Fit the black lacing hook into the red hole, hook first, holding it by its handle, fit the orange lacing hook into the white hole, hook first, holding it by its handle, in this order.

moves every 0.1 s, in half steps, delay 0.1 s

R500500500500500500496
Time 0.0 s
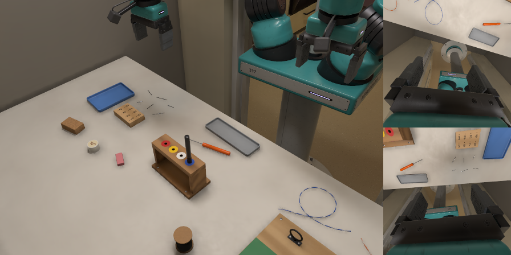C541 R466604456500600500426499567094 L564595392500600500426500567094

R504504490
R512512475499498501492
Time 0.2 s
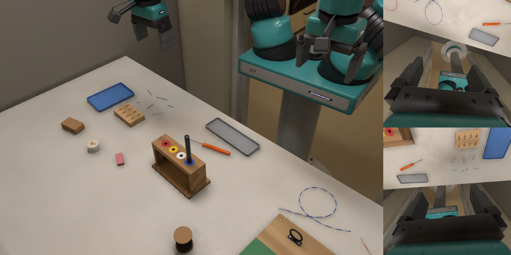C541 R466605455500600500426499567090 L564595392500600500426500567094

R522524452494494503500
R532532429492490506491
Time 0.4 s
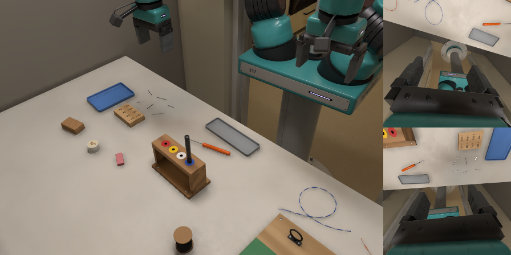C541 R468607451499600499425500566082 L564595392500600500426500567094

R538538416490488508500
R540540412489490506491
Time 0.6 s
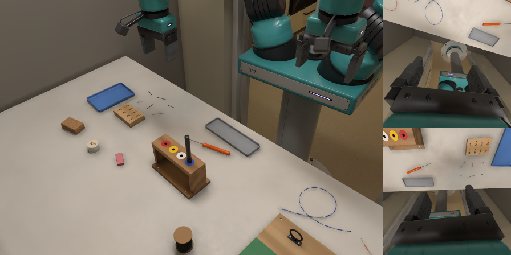C541 R473611442496600495422500562073 L564595392500600500426500567094

R541542410489490506500
R541542410489488506491
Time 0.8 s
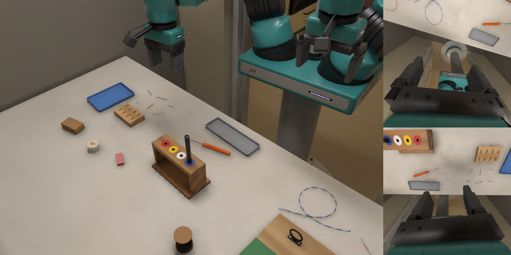C541 R477616432494599491419500559064 L563595392500600500426500567094

R542542409489488506500
R541542410490490508491
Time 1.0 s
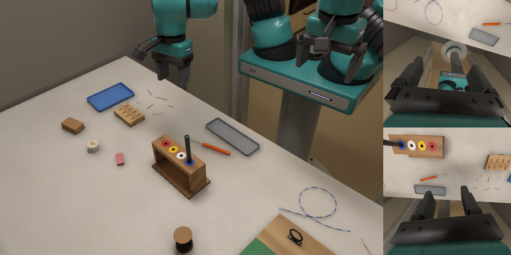C541 R482620422492599487417501555055 L563595392500600500426500567094

R541542410492490506500
R541540410490488505494
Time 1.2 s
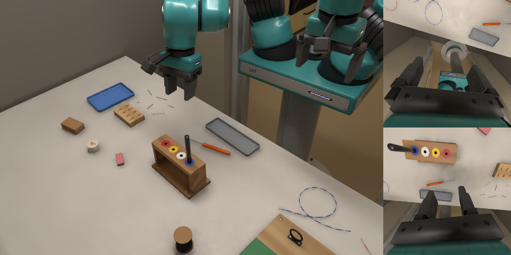C541 R486625412490598484415500552047 L564595392500600500426500567094

R537540417489490506500
R532542429490492505500
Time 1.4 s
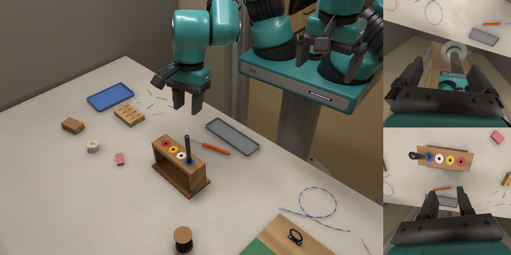C541 R490629403489597480413500549041 L564595392500600500426500567094

R522538449494494503500
R512526475496496502500
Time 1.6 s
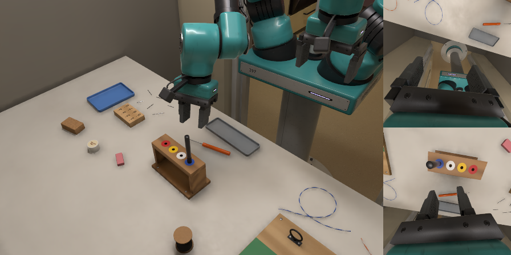C541 R493634397488597478412500547041 L564595392500600500426500567094

R504514493
R500508500
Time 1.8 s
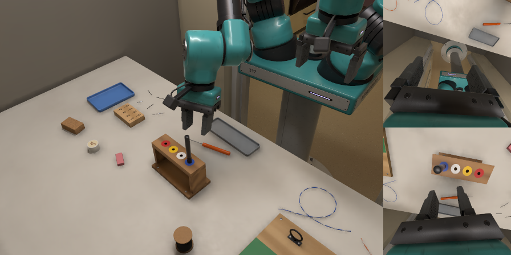C541 R494635396488597477411500546041 L563595392500600500426500567094

R500504500
hold
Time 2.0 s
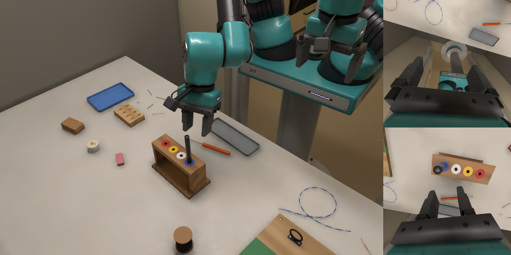C541 R494636396488597477411500546041 L564595392500600500426500567094

hold
R499500499500498500500
R496500499500492500500
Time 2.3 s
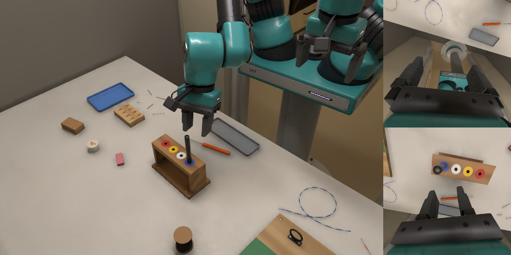C541 R494636396489597477411500546041 L564595392500600500426500567094

R493500496500482500500
R488498495500466500500
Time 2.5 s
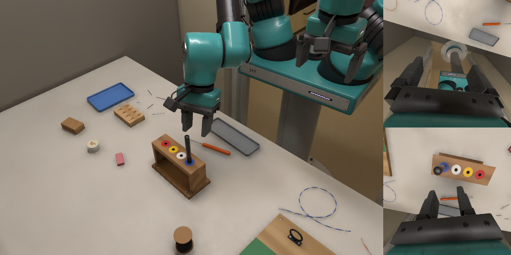C541 R493636396490597476409500542041 L564595392500600500426500567094

R483498495501454501500
R478496494500450503500
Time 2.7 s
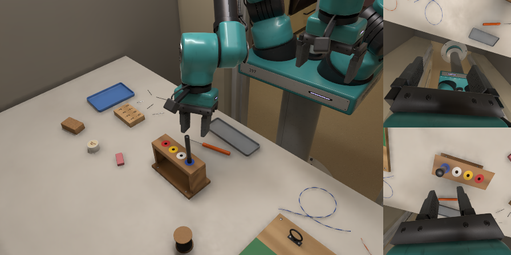C541 R492636395493597475404500528041 L564595392500600500426500567094

R480496492500448500500
R480496492500446500500
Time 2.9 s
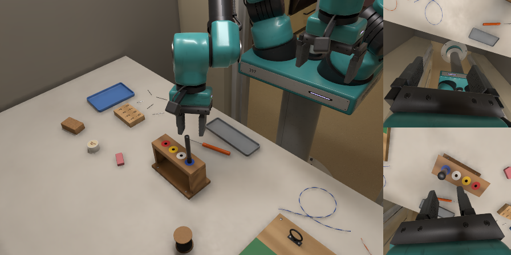C541 R489635395497597474400499509041 L564595392500600500426500567094

R480496492500446500500
R480496495500446500500
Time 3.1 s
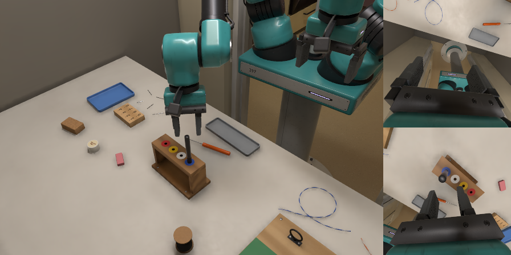C541 R487635394503597474401500489041 L564595392500600500426500567094

R480498495500446500500
R478496494500446500500
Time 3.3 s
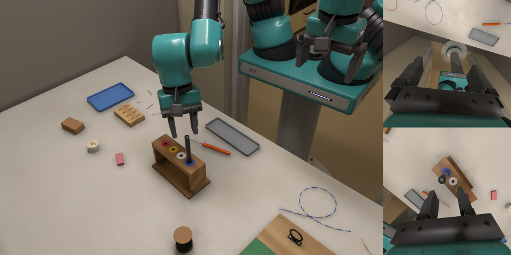C541 R485635393508597476405500469041 L564595392500600500426500567094

R478498494501448501500
R483506495500456503500
